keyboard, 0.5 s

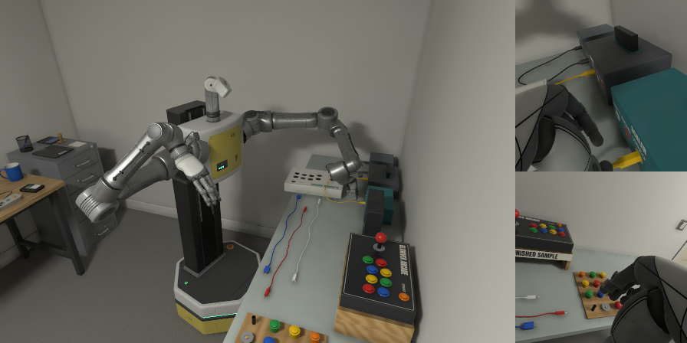R -175 571 933, 25 97 3, 55 -11 -82, 104, tips 9 -10 133, 25 112 135, 7 113 135, -11 113 131. L 470 840 1324, 38 92 -12, -31 1 -95, 9, tips 17 -33 122, 18 -69 124, 7 -47 80, -11 -44 71. Base. Camera 904, -1 47 88, 100 1 0

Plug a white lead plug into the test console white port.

L> a49 r5 w5 q18
